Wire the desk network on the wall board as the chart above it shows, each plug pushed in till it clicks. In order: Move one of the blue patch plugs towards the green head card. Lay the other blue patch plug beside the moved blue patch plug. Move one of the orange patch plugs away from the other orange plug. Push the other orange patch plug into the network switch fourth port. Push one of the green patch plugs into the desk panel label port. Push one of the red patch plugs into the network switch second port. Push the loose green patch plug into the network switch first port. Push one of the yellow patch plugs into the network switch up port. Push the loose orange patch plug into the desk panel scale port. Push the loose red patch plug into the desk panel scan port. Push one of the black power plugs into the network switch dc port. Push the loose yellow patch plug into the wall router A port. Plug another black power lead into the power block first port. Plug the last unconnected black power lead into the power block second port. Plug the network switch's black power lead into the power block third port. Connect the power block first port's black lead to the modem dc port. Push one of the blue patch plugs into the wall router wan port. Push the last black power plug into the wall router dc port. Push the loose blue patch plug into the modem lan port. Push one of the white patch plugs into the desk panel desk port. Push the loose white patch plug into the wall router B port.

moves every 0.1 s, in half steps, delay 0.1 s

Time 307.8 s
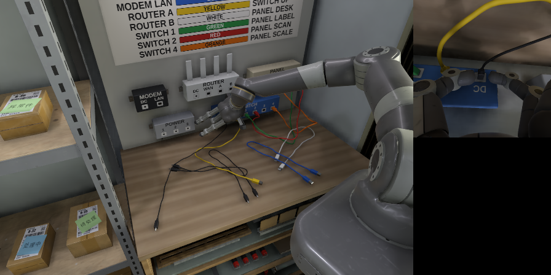C536 R513659497476582552409500458021t500476656i530626656m500521660r470625657e612569417

R502500501
R504498499t500497502
R505496497
R506486487
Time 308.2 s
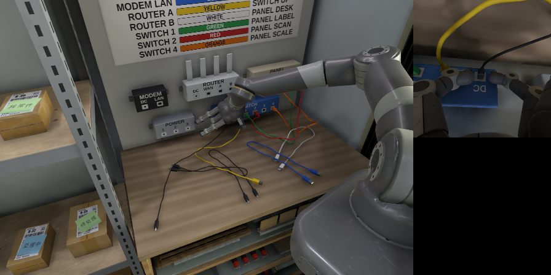C536 R513659496476582552409501458024t500474658i530625657m500521660r470625657e612569417

R510474474t500499501
R516462457500502500500t500503499e534474485
R520456441498504499500t500504499
R525462432496516501500
